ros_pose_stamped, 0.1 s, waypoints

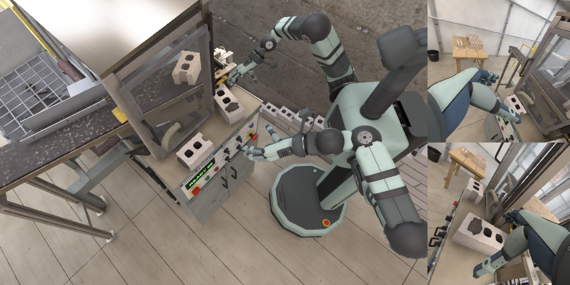R 459 -289 1147, 11 23 -97, 95 26 17, 81, tips 13 -24 96, 18 102 96, 4 103 97, -11 103 94. L 450 123 1386, 53 -71 -46, -76 -64 12, 81, tips 13 10 103, 18 -89 104, 3 -89 105, -11 -90 102. Camera 523 471 2043, 7 -46 -88, -100 1 -9
right_pose: {position: {x: 0.4588, y: -0.2888, z: 1.1469}, orientation: {x: -0.595, y: -0.794, z: -0.126, w: 0.022}}
right_gripper: {position: 0.0806}
right_thumb: {thumb_x: 0.0130, thumb_y: -0.0236, thumb_z: 0.0956}
right_index: {index_x: 0.0177, index_y: 0.1017, index_z: 0.0959}
right_middle: {middle_x: 0.0036, middle_y: 0.1029, middle_z: 0.0972}
right_ring: {ring_x: -0.0106, ring_y: 0.1034, ring_z: 0.0944}
left_pose: {position: {x: 0.4504, y: 0.1229, z: 1.3864}, orientation: {x: 0.788, y: -0.330, z: 0.449, w: 0.262}}
left_gripper: {position: 0.0806}
left_thumb: {thumb_x: 0.0126, thumb_y: 0.0103, thumb_z: 0.1033}
left_index: {index_x: 0.0178, index_y: -0.0890, index_z: 0.1043}
left_middle: {middle_x: 0.0034, middle_y: -0.0895, middle_z: 0.1053}
left_ring: {ring_x: -0.0106, ring_y: -0.0901, ring_z: 0.1021}

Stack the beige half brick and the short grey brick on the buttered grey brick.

right_pose: {position: {x: 0.4942, y: -0.2529, z: 1.1075}, orientation: {x: -0.530, y: -0.844, z: -0.080, w: 0.010}}
right_thumb: {thumb_x: 0.0130, thumb_y: -0.0238, thumb_z: 0.0955}
right_index: {index_x: 0.0176, index_y: 0.1018, index_z: 0.0958}
right_middle: {middle_x: 0.0036, middle_y: 0.1031, middle_z: 0.0971}
right_ring: {ring_x: -0.0106, ring_y: 0.1033, ring_z: 0.0945}
left_pose: {position: {x: 0.4505, y: 0.1231, z: 1.3864}, orientation: {x: 0.787, y: -0.330, z: 0.450, w: 0.262}}
